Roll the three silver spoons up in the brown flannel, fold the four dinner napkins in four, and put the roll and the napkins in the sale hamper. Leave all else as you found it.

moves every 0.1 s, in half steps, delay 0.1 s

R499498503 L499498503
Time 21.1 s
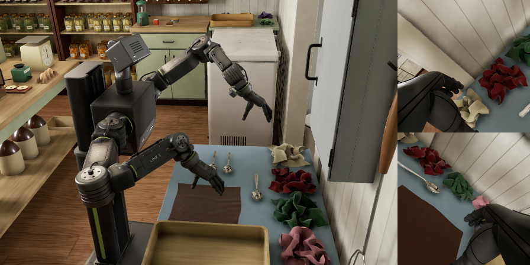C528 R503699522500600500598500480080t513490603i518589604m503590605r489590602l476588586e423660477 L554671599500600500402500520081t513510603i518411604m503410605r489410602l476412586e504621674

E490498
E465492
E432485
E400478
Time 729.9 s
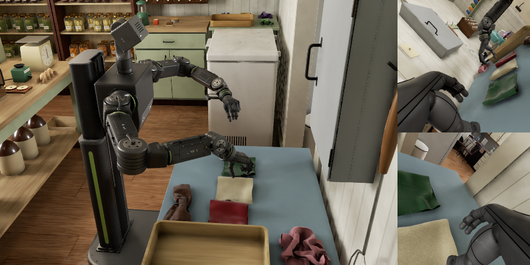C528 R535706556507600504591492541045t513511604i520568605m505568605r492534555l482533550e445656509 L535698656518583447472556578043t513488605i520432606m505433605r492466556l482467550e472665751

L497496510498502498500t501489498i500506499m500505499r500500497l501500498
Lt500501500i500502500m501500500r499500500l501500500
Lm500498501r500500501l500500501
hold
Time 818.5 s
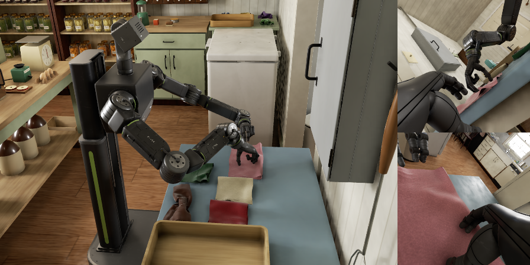C528 R547726605500600500596500529050t513508605i520570606m506570605r492534555l482533549e474689542 L551729653504562421497579562054t512494605i520428605m505427605r492466556l482467549e485695722

hold
R498500502
R499500506i500500501
R499500508m499500500
R500500512
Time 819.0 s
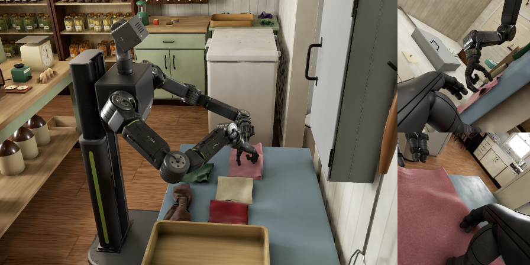C528 R547726606500600500596500529050t513508605i520571605m506570605r492534555l482533549e474689542 L551729653504562421497579562054t512494605i520428605m505427605r492466556l482467549e485695722

R500500514m499501500
R500500514m500501500
R500500516
R500500514i500501499
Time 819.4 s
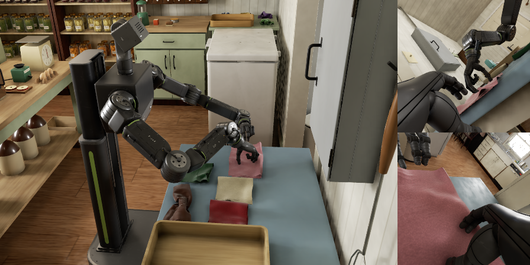C528 R547726608500600500596500529050t513508605i520570606m505571605r492534555l482533549e475689544 L551729653504562421497579562054t512494605i520428605m505427605r492466556l482467549e485695722

R500500514t499500500
R500500512
R500500512
hold
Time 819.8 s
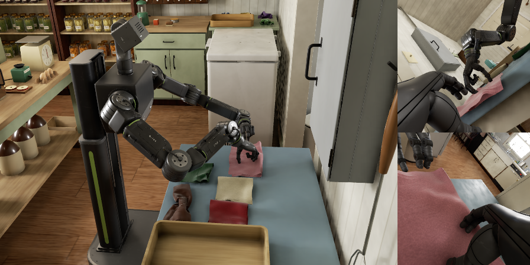C528 R547726610500600500596500529050t512508604i520571605m505571605r492534555l482533549e476690545 L551729653504562421497579562054t512494605i520428606m505427605r492466556l482467549e485695722

Rt501500500
R498500502i500499501
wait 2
Rm501500501
Rt501501500 Lt500499500l501501501
R498500500 L497500494m500501500l501500501
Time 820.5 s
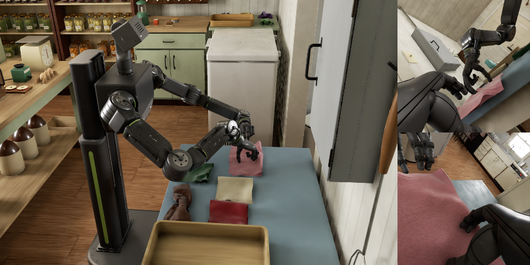C528 R547726611500600500596500529050t512508604i520570606m505571605r492534555l482533549e476690546 L551729653504562421497579562054t512494605i520428606m505427605r492466556l482467549e485695722

R498500502 L496500488i500501500l501500501
R499500506 L496502482t501495500i500502500m500502500r500500499l500500499e500512486
R499500506 L495502478t500499500i500501500r500500499l500501500e500514484
R499500506m500501500 L495504476t500497500i500501500m500502500e499516480
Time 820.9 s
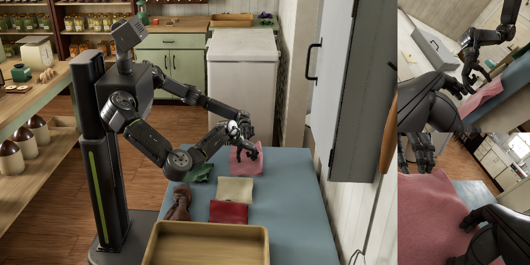C528 R547726611500600500596500529049t513508604i520570606m506570606r492534555l482533549e476690547 L551729652504562421497579561050t513491605i520429605m505429605r492466555l482467550e485695721

R499500506 L495504476t500501500i500501500r500500501e499516480
L495502474e499516480
L495502476t500499500i500501500m500501500l500499500e500514482
L495502478t500499500i500501500e500514482
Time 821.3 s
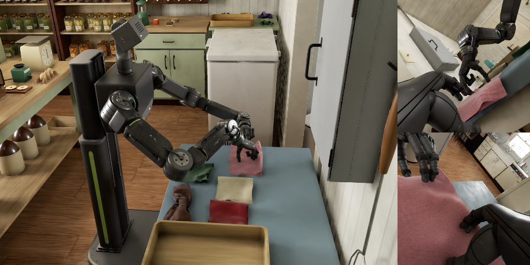C528 R547726612500600500596500529049t513508604i520570606m506570605r492534555l482533549e477690547 L551730648504562421497579562049t513491605i520430605m505430605r492466556l482468550e485698719

L495502478i500502500m500501500e500514482
L496500482t500496500m500502500r500500499e500512484
L496498486t500498500i500502500m500502500e498512486
Lt500497500
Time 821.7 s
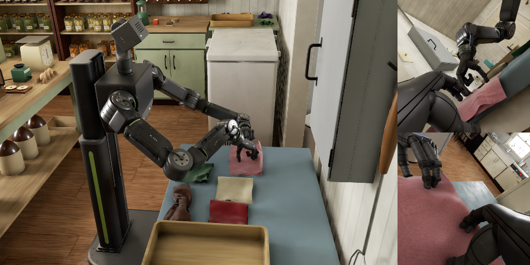C528 R547726612500600500596500529049t513508604i520570606m506570605r492534555l482533549e477690547 L550730645504562421497579562045t513489605i520432606m505432605r492466556l482467550e484700717

L497496494t500493499i500504499m500504499r500500498l500500498
Rm500502500 L498492498t500501500i500501500m500501500r500500501l500501500
L498488500t500496500i500503500m500503500r500499500
L497486504t500500501m500501500r500500501l500500501
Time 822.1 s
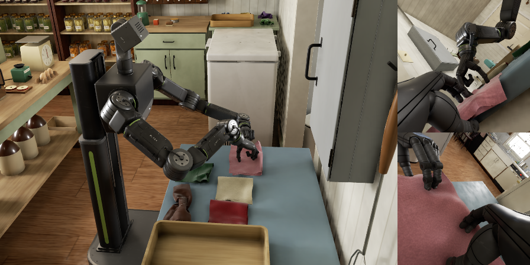C528 R547726612500600500596500529049t513508604i520570606m505571605r492534555l482533549e477690547 L550730644504562421497579562039t513486604i520434605m505434605r492466555l482467549e484701716

Rm499501500 L497484504t500498500i500501500
L497484504t500493499i500504500m500504499r500500499l501499499
Ri500501499 L499484504t500496500i500504500m500504500r499500500l501500500
L499486504t500497500i500505500m500504500r500500501
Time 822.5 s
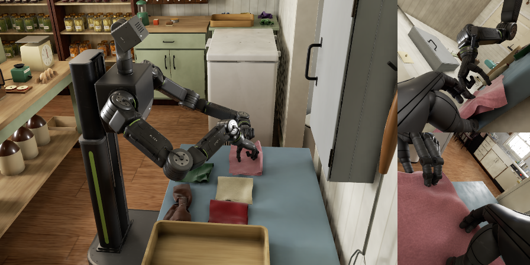C528 R547726612500600500596500529050t513508604i520570606m505571605r492534555l482533549e477690547 L550728645504562421497579562032t513482604i520437605m505437605r492466555l482467550e483700717

Rt500499500 L498486502t500499500i500501500m500500501r500500501
L498488502t500493499i500503500m500503500r500500499l500500499
Rm501500500 L498488502t500497500i500504500m500504500r500500499l500500501
L498490502t500500501i500502500m500503500r500501500l500500501
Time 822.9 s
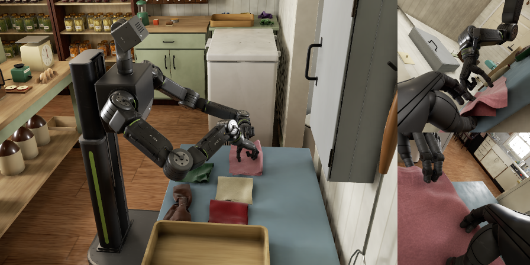C528 R547726612500600500596500529050t513508604i520571605m505571605r492534555l482533549e477690547 L550726646504562421497579562024t513478604i520441605m505440605r492466555l482467550e483700718

L498490500t500497499i500503499m500502499r500499500l500499500
L498492500t500499500i500502500m500501500r500500501l500500499
L498492498i500501500
Lt500496499i500502500m500502500r500500499
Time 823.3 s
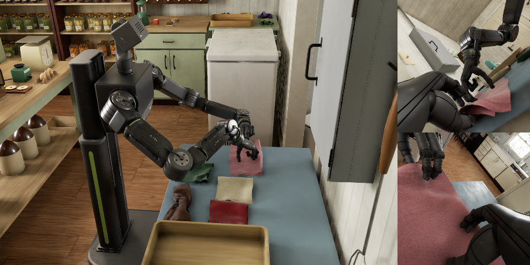C528 R547726612500600500596500529050t513508604i520571605m505571605r492534555l482533549e477690547 L550725646504562421497579562020t513476604i520444605m505443605r492466555l482467550e483699719

L496494497t500498500i500503500m500503500r500500499l500500501
Lt500499500i500501500m500501500
Rm500499500 Lt500496499i499502499m500502499r500500499l500500499
Lt500499500i500502500m500503500r500500501l501500500
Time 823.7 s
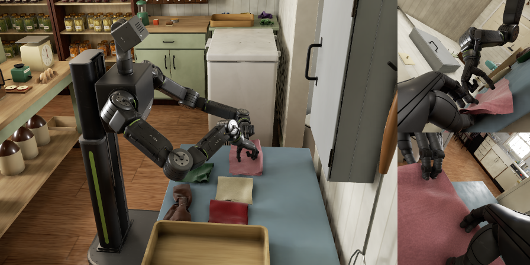C528 R547726612500600500596500529050t513508604i520571605m505571605r492534555l482533549e477690547 L550724646504562421497579562015t513474604i520446605m505445605r492466555l482467550e483699719

Lt500498500m500501500r500500501
Lt500495499i500503500m500502500r500500499l500500499
Ri500499501m500500501 Lt500502500i500499500m500499500r500500501l500500501
Lt500498500i500501500m500502500r500500499l500500499
Rt499500500 Lt500500501i500503500m500503500r500500501l500500501
Rt499500500
Rt500501500 Lt500498501i500504501m500504501
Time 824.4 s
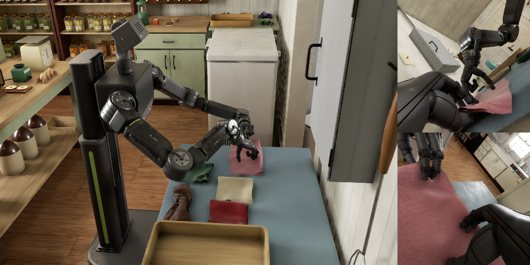C528 R547726612500600500596500529050t513508604i520570606m505571606r492534555l482533549e477690547 L550724646504562421497579562009t513471604i520449605m505449605r492466555l482467550e483699719

Rt501500500 Lt500497500i500504500m500504500
Lt500496500i500505500m500504500
Lt500495500i500506500m500505500
Li500505500m500505500
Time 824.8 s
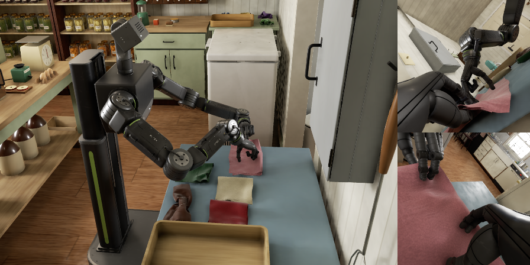C528 R547726612500600500596500529050t513508604i520570606m505571606r492534555l482533549e477690547 L550724646504562421497579562002t513468604i520454605m505453605r492466555l482467550e483699719

Rm499500500 Lt500495500i500506499m500505500
Lt500493499i499506498m500506499
Rm500500499 Lt500493499
Lt500490497i498505498m499504498l500500499
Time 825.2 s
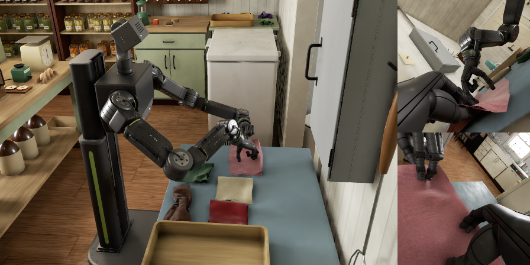C528 R547726613500600500596500529050t513508604i520570606m505571606r492534555l482533549e477690547 L550724646504562421497579562000t513468606i521458606m506457606r492466555l482467550e483699719

Lt501485495i497507497m499506496r500500498l501500498
Lt501483494i497508497m499507496
Lr500500497l501500498
Rt499500500i500500499 Ll501500498
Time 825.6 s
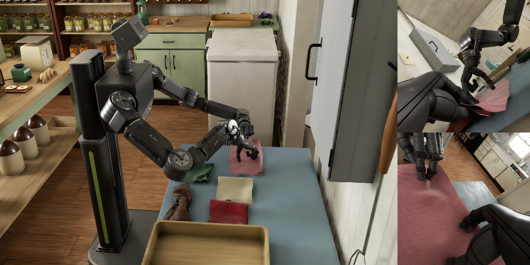C528 R547726612500600500596500529050t513508604i520570606m505571605r492534555l482533549e477690547 L550724646504562421497579562000t513467606i521458606m505457606r492466554l482467549e483699719

Lr500500498
L498496500502502500500r500500498l500500498
L498490498504502499500r500500498l500500498
L498482498510504499500r500500498
L497474496514504500500r500500498l500500498
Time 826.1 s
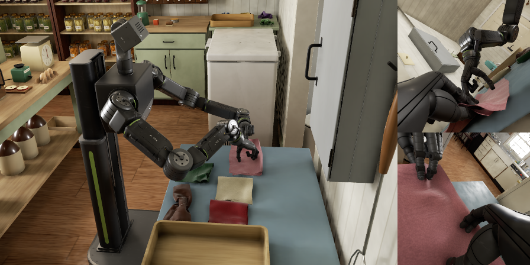C528 R547726612500600500596500529050t512508604i520570605m505571605r492534555l482533549e477690547 L550724646503562422497578562000t513468606i521459605m505457606r492467551l482467546e483699720

L497468496518506500500r500500498
L497464494518506502500r500499498l500499499
L499462492518506500500l500499499
L499462490518504500500
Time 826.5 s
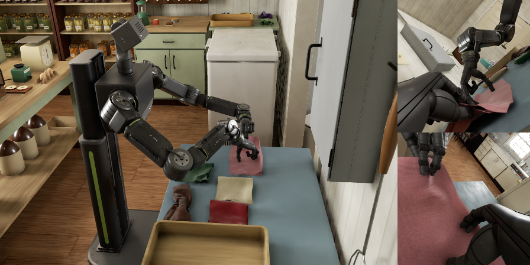C528 R547726612500600500596500529050t512508604i520570605m505571605r492534555l482533549e477690547 L550720645501568427499573568000t513468606i521459605m505457606r492467549l482467544e485695722

L496462482518504500500r499499499l500499499
L495460476518504500500e523464507
R497494496500500498500 L494460469518504500500
R497484492501500496500 L493460465518506500500r500499499
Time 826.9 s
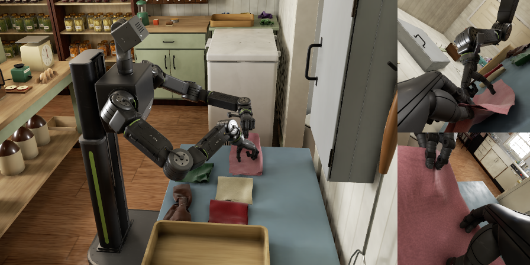C528 R547726613500600500596500529050t512508604i520570605m505571605r492534555l482533549e477690547 L549715643500575434500566575000t513468606i521459605m505457606r491465548l482465543e487691724

R494470485503498492500 L493464461518504500500
R493458475502496488500 L495466458518504500500
R489450463504494485500i500500501 L492470457520504499500r500499500
R485450447504494485500 L494472456520504499500
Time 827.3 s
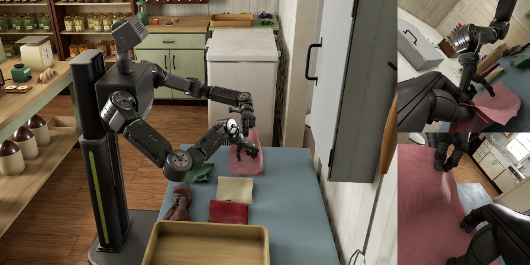C528 R547723611503600501595497530050t512508604i520570605m505571605r492534555l482533549e476689545 L549709638498581441502559581000t513468606i521459605m505457606r491464547l482465543e491686723

R481452430504494487500t500501500 L492474455522506499500
R474456413504494487500m500499501 L494478454522504499500
R471458399504496487500t501502500 L492482453524504499500
R468462393504496487500t500501500 L492486451524504497500
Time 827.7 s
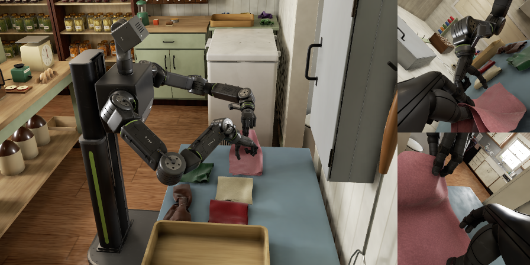C528 R545716602510599503594489533049t512508604i520570606m505571605r492534555l482533549e470687536 L548706632497587451505549587000t513468606i521459605m505457606r492464547l482465543e496681720

R468464393505498489500i500499500m500499500e425462417 L492490451524504497500e534462463
R469470399503498492500 L491492449526502497500
R471474405503498492500 L493492448526502499500
R472478411 L491494449526502499500
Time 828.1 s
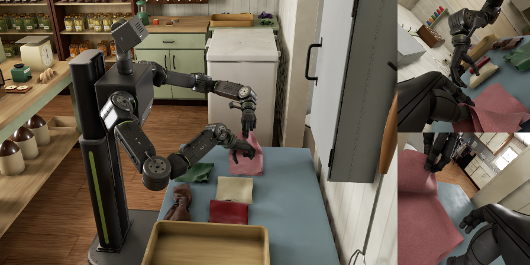C528 R541710586516598506592483534048t512509604i520570606m505569606r492534555l482533549e459682523 L547705625497593462507538592000t513467606i521459605m505457606r492464547l482465543e500676715

R473480415503500494500 L491496449526502499500
R473482419503500494500 L491500447526500497500
R474482423t500501500i500499500 L491506447524500497500
R474484427501500494500 L491512447524500497500
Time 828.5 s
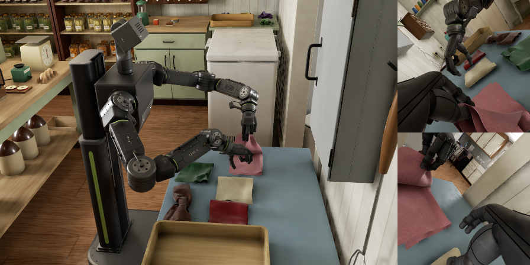C528 R537707572520598507592479534047t512509604i520570606m505569605r492534555l482533549e448676514 L546704617497597476508524597000t513467606i521459605m505457606r492464547l482465543e505670707

R473486431501500494500 L493518448524500497500
R474486437501502494500 L493522448524500497500
R472488439501502494500 L494524450526500497500
R470488441503502494500 L492528453530500496500
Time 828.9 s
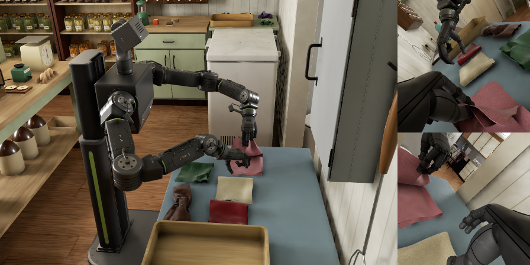C528 R533705561523597508591475534046t512510604i520569606m505569605r492534555l482533549e439671509 L545707609498599488508512599000t513467606i521459605m505457606r492464547l482465543e508667698

R471488445503504494500 L492530455534500498500
R471488449503504494500 L492532455538500497500
R474490455501504494500 L493532459538500497500
R479492464501504494500 L493528465536500495500
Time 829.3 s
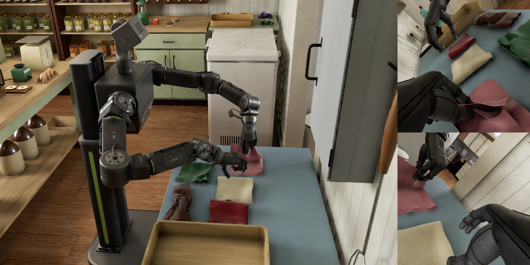C528 R529704552527596510591472532046t512510604i520569606m505569605r492534555l482533549e430665506 L545712602499600505509495600000t513467606i521459605m505457606r492464547l482465543e509664686

R485494476 L495520474528500496500
R490496487
L497504494
hold
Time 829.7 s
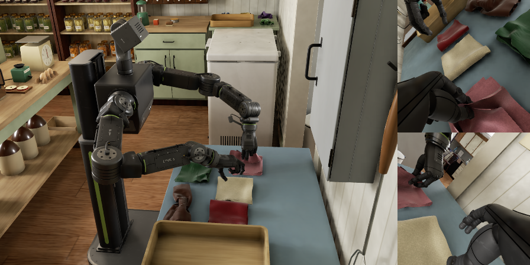C528 R527703547529595510590469530046t512510604i520569606m505569605r492534555l482533549e425661505 L544716598501598521509479597000t513467606i521459605m505457606r492464547l482465543e509662674

hold
hold
hold
hold
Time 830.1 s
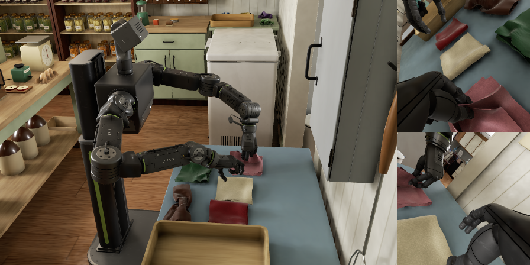C528 R527703547529595510590469530046t512510604i520569606m505569605r492534555l482533549e425660505 L544716597501597522508478597000t513467606i521459605m505457606r492464547l482465543e509662673

hold
R499498504 L499498504
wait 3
L496502501504500499500
L496506497508502499500
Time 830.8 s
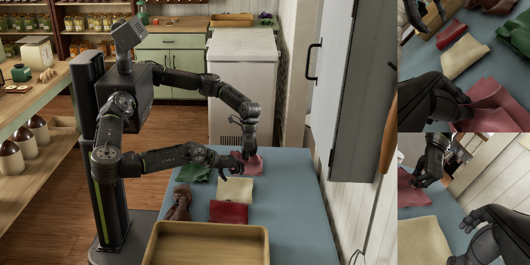C528 R527703547529595510590469530046t512510604i520569606m505569605r492534555l482533549e425660505 L544716598501597522508478597000t513467606i521459605m505457606r492464547l482465543e509662673

L495512491512506496500
L494516487514508496500
L494518485516508496500
L494518485518508496500
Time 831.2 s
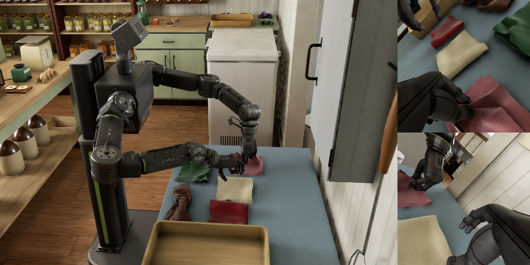C528 R527703547529595510590469530046t512510604i520569606m505569605r492534555l482533549e425660505 L544718596503596528511472595000t513467606i521459605m505457606r492464547l482465543e508662669

L494518485518508496500
L494518485520510495500
L496518484520508495500
L496516486520508497500
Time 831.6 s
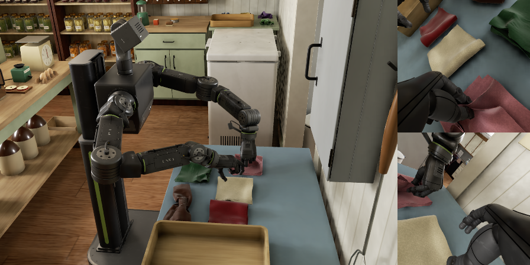C528 R527703547529595510590469530046t512510604i520569606m505569605r492534555l482533549e425660505 L543721594506593537514463592000t513467606i521459605m505457606r492464547l482465543e506662661

L496514488518506496500
L495510493516506496500
L496506497510504497500
hold
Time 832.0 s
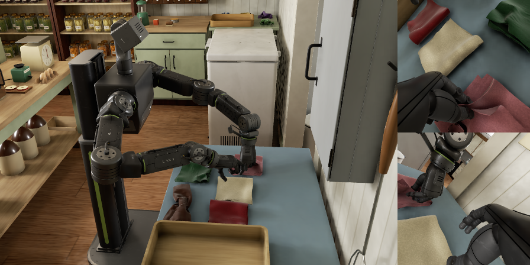C528 R527703547529595510590469530046t512510604i520569606m505569605r492534555l482533549e425660505 L543723592509589545517454587000t513467606i521459605m505457606r492464547l482465543e502662651

hold
hold
hold
hold
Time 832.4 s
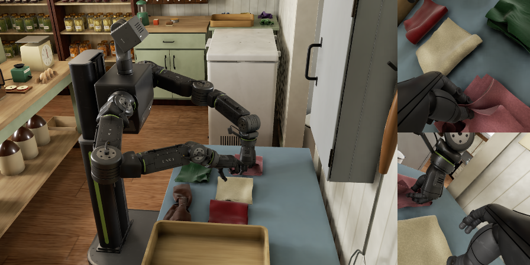C528 R527703547529595510590469530046t512510604i520569606m505569605r492534555l482533549e425660505 L543723592510588546517453586000t513467606i521459605m505457606r492464547l482465543e501662649

hold
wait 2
L498498500494498501500
L498500500488496502500t501486495i498506498m499505497r500501501l500500501
L496500499482496504500t500496498i500496501m500499499r500501504l500501503
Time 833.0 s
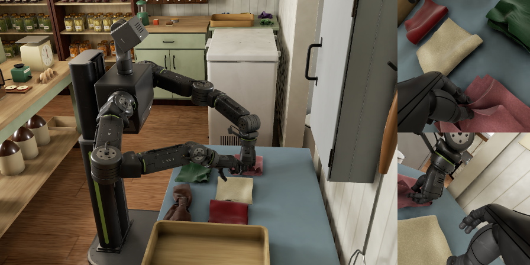C528 R527703547529595510590469530046t512510604i520569606m505569605r492534555l482533549e425660505 L543723592509589545517454587000t513467606i521459605m505457606r492464547l482465543e501662649

L496500499476494505500t500497498i499498500r500502507l501502506e519506538
L496498497474494505500t500503499i500493500m501494500r500501504l500501504
L498498498472492506500t501499499i499496500m500498500
L496498499474494505500t501505499i499490498m500493500r500500502l500500501
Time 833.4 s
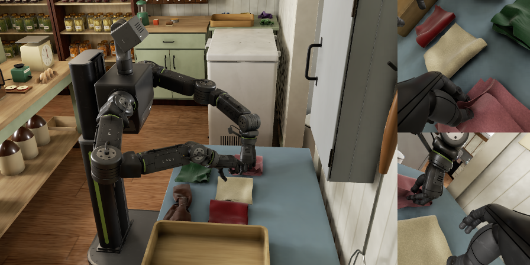C528 R527703547529595510590469530046t512510604i520569606m505569605r492534555l482533549e425660505 L543724591506593535515464592001t512468605i520456606m505454605r492466553l482467548e503663655

L496500501474494503500t500501500i500496500m500498500l501501502
L496500499474494503500t500507500i500493500m500493500
L496500499476494503500t500504501i500498501m500497500r500500501l500500501
L496498499476496503500t500508500i500494500m500493500
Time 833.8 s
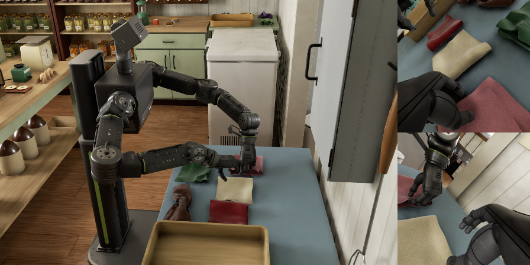C528 R527703547529595510590469530046t512510604i520569606m505569605r492534555l482533549e425660505 L543724590503597523513477597011t513472604i520448605m505448605r492466555l482468550e506665662

L494498501478496503500t500502500i500498500m500498500
L494498501478496503500t500506500i500495500m500495500
L494498499480494503500t500504500
L494498497484494502500i500497500
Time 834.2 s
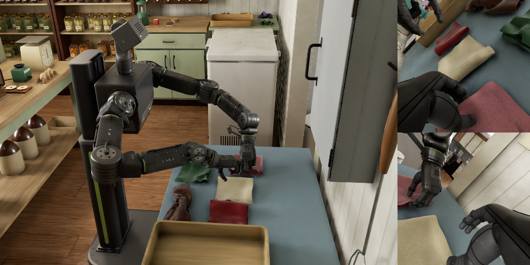C528 R527703547529595510590469530046t512510604i520569606m505569605r492534555l482533549e425660505 L542724589501599511511489599021t513478605i520444605m505443605r492466555l482467550e507668668

L493500493486494502500
L493500493488494500500
L491500489490496499500
L489500489490496499500
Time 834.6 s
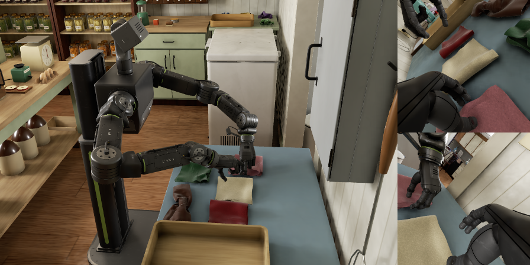C528 R527703547529595510590469530046t512510604i520569606m505569605r492534555l482533549e425660505 L541724587500600504508496600026t512480605i520442605m505442605r492466555l482467550e507670671

L486500488490494501500
L486498488490494501500
L489498489492494501500e500502502
L489498491492496501500e501500504
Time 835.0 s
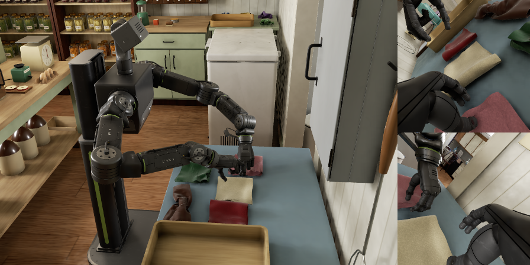C528 R527703547529595510590469530046t512510604i520569606m505569605r492534555l482533549e425660505 L540724585500600499505501600026t512480605i520442605m505442605r492466555l482467550e507672672

L491498495492496499500
L492492499490496499500
L494484501490496499500
L494470501490496501500
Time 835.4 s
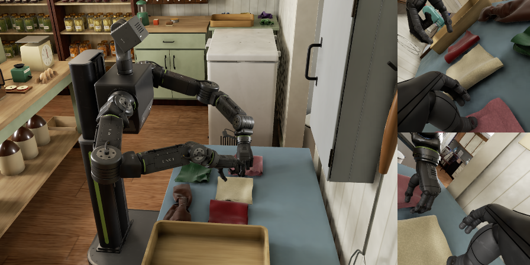C528 R527703547529595510590469530046t512510604i520569606m505569605r492534555l482533549e425660505 L539724584500600495503505600026t512480605i520442605m505442605r492466555l482467550e507672674

L494458503490496501500
L494452503488494502500
L493448505488494500500t500501500i500499500m500499500
L491448511484494500500
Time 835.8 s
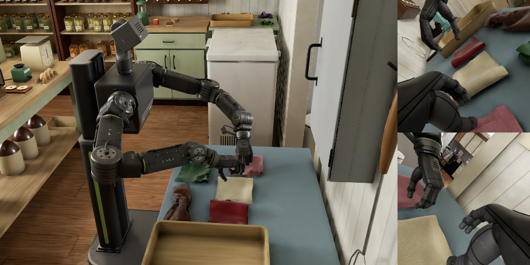C528 R527703547529595510590469530046t512510604i520569606m505569605r492534555l482533549e425660505 L538718584500599489500511599026t512480605i520442605m505442605r492466555l482467550e508671677

L489448522482492498500i500498500m500498500
L485450538480490499500t500501500
L480450551475488497500t500502500i500498500
L478450565473486497500i500499500m500499500e493496604
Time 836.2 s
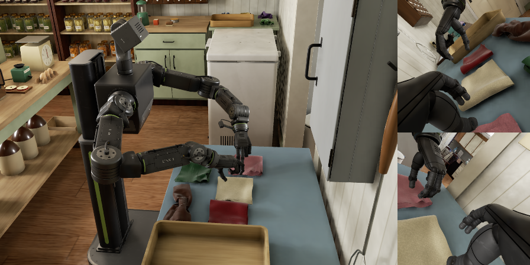C528 R527703547529595510590469530046t512510604i520569606m505569605r492534555l482533549e425660505 L537711586501598480496520598029t512481604i520440605m505440605r492466555l482467550e508670685

L475450574473484497500t500502500i500499500m500499500
L476454576474484499500i500499500m500499500
L475458574476486499500t500502500i500498500m500498500
L478464563478488499500i500499500
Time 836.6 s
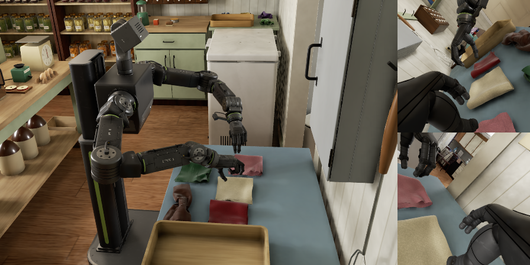C528 R527703547529595510590469530046t512510604i520569606m505569605r492534555l482533549e425660505 L534703597505594467488533594032t512483604i520438606m505439605r492466555l482467550e507669701

L481472553482490498500
L487482536
hold
hold
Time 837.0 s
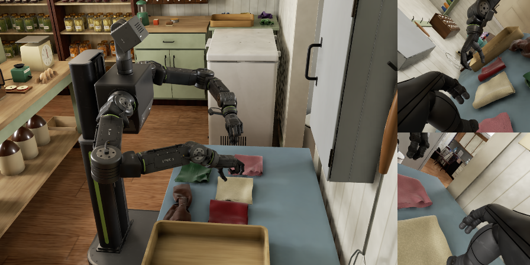C528 R527703547529595510590469530046t512510604i520569606m505569605r492534555l482533549e425660505 L531699604508591459484542589034t512484604i520438606m506437605r492466555l482467550e503670713

hold
hold
R487498496500502502500t500499500 L497496523498496500500
R477498491499504504500i500501500 L496494547498490500500
R461498483497506506500 L496490575498484500500
